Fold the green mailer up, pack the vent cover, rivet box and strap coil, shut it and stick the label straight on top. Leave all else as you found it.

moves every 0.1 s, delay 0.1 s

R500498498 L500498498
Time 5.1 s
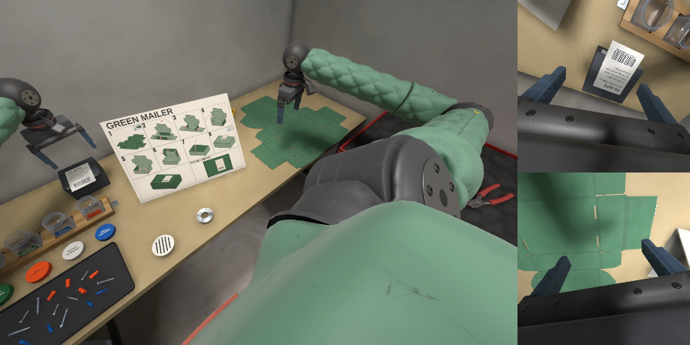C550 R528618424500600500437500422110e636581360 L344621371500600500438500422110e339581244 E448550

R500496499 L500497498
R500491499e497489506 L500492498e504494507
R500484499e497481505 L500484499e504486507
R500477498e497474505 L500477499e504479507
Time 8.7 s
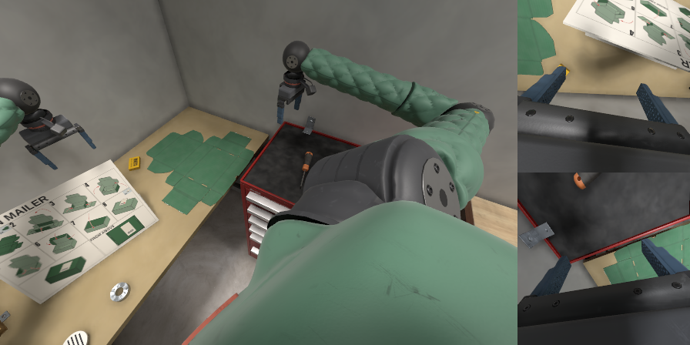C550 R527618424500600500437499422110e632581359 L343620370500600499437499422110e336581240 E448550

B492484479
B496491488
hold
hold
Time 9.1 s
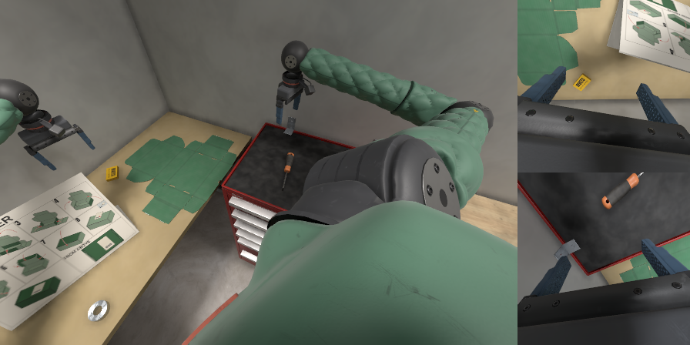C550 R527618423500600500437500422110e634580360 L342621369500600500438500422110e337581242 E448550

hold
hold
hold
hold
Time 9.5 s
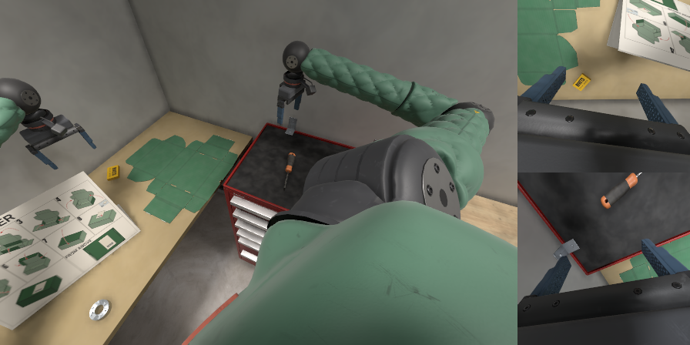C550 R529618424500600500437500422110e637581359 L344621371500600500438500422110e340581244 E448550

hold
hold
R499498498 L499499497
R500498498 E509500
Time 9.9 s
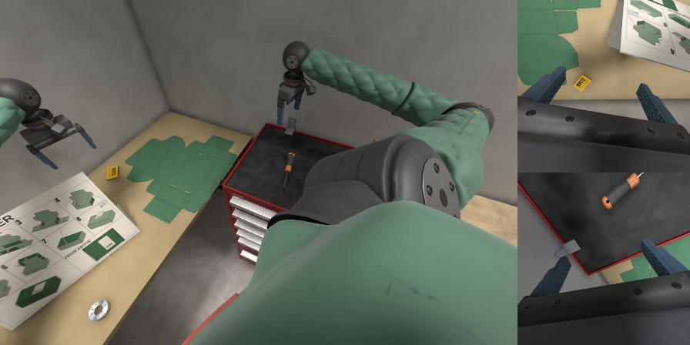C550 R529618424500600500437500422110e636581359 L344621370500600500437500422110e339581244 E448550

E533501
E567502
E599504
E623505
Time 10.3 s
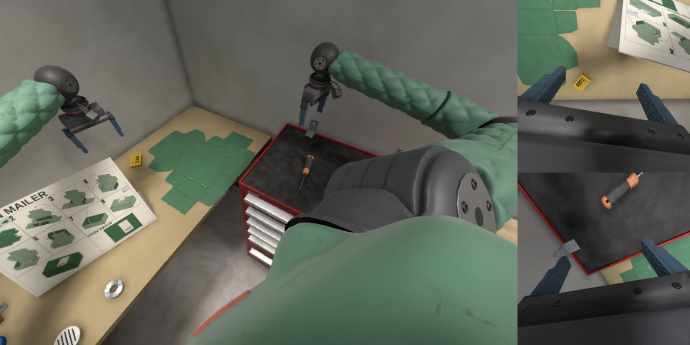C551 R571618413500600500422500438110e661581325 L379621401500600500422500438110e346581279 E461551

E631505
E622504
E600503
E565502
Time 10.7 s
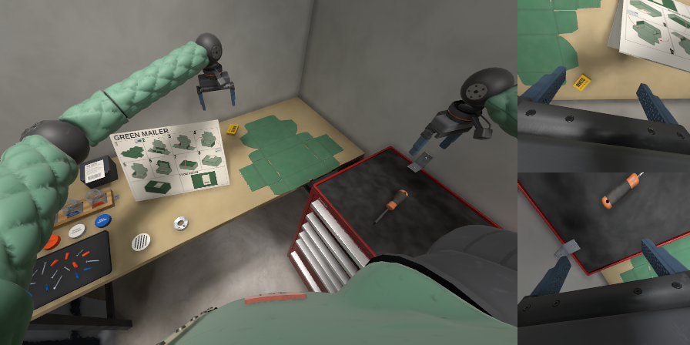C552 R651618352500600500401500485110e686580231 L479620438500600500401500485110e389580348 E491552

hold
hold
hold
hold
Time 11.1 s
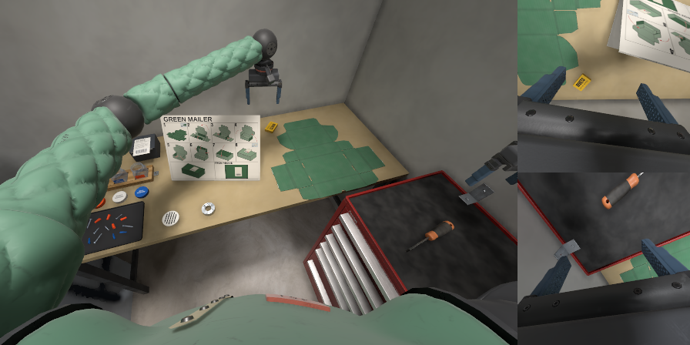C552 R664617333500600500400500497110e684580209 L503620439500600500400500497110e404580360 E498552

L499498499
hold
L499498498500501500470
L505497484500515500500
L512495466500532499500
L516493455501541498500
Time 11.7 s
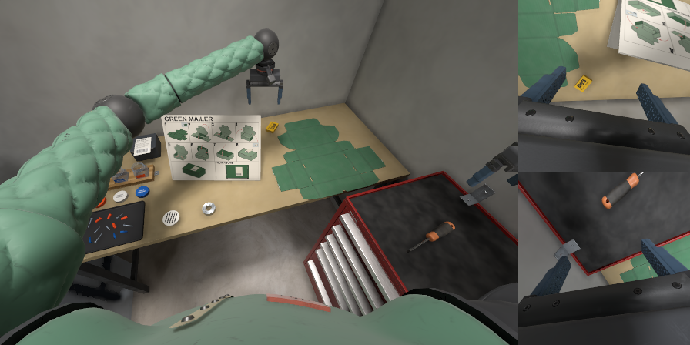C552 R664618333500600500400500497110e684580209 L506620432500600500402500520081e402580360 E498552

L517493452501543498500e497498500
L517497453501543499500
L517503455500543499500
L517513458500544499500
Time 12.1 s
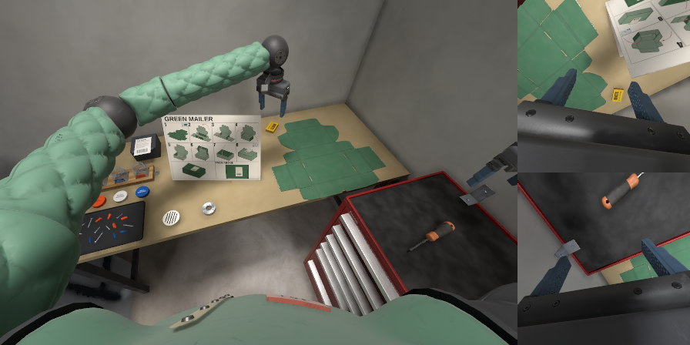C552 R664617333500600500400500497110e684580209 L512618415502600501427501569080e398581359 E498552

L517522463501543499500
L514531471502542499500e506510499
L512538477502544499500e507510499
L509542483502544499500
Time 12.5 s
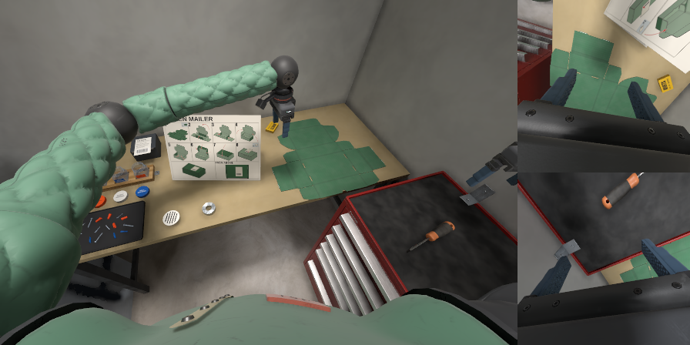C552 R664618333500600500400500497110e684580209 L519630401504600501483499599080e398584358 E498552

L509544486502543499500
L507544490502542500500
L505545493502543500500
L503545497503543499500e509511499
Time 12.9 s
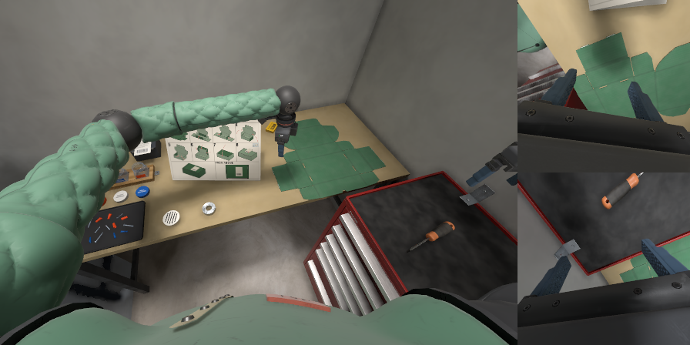C552 R664618333500600500400500497110e684580209 L523649396505600501546497589080e400590357 E498552

L501547499503544499500e509510499
L500540500503544499500e510507500
L500531500503543499500e510504501
L500517500503529500500
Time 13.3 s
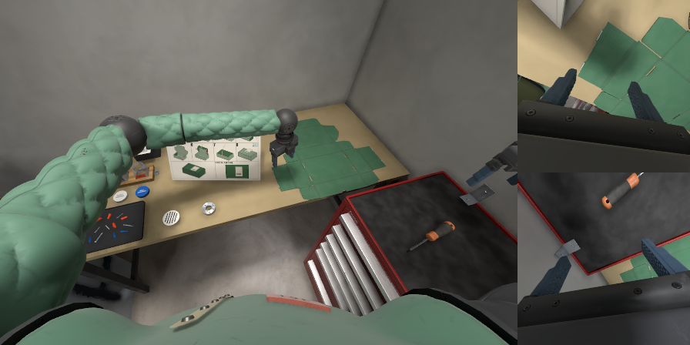C552 R664618333500600500400500497110e684580209 L524669396507600501590494542080e402593356 E498552

hold
L499499499501502500500
L499498499
hold
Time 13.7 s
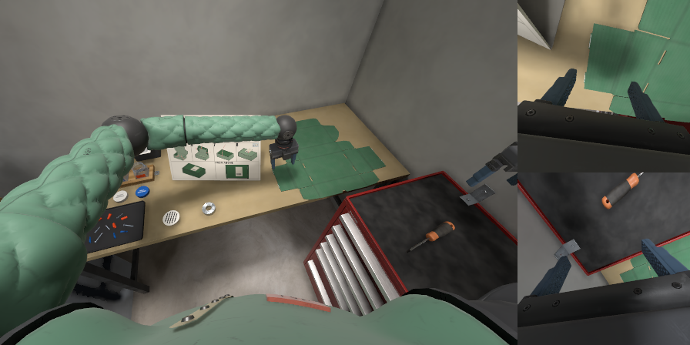C552 R664617333500600500400500497110e684580209 L524672396507600502596493525080e402593356 E498552

hold
hold
R498499500
R498500500
R498501501500500501500
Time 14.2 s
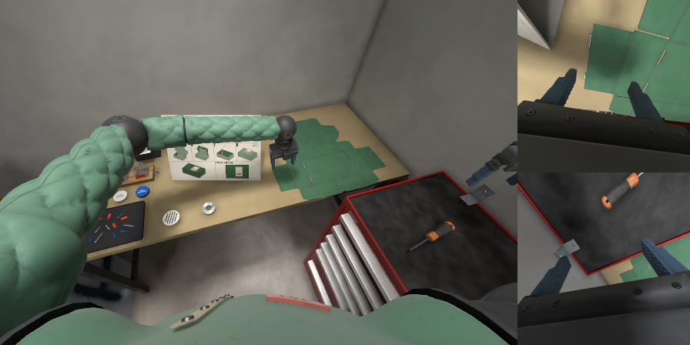C552 R663618334500600500400500497110e684580210 L524672396507600502596493526080e402593356 E498552

R498502501e501502509
R497502501501499501500
R497503502501499501500
R497503503500500502500e502500510
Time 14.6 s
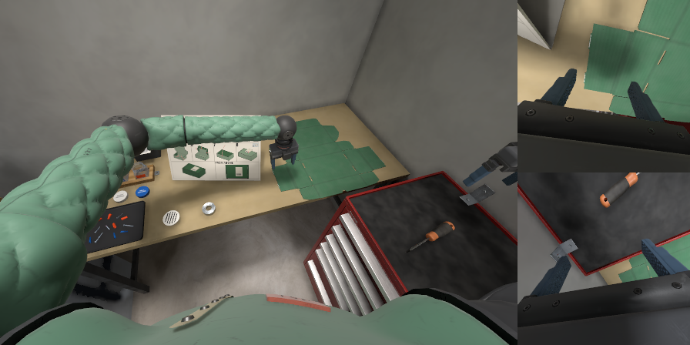C552 R663620335498600500400498496110e684582210 L524672396507600502596493526080e402593356 E498552

R497504503500500502500e502501509
R496505503501499502500e501502510
R495506504501499502500e501502510
R495506505500499502500e501504513
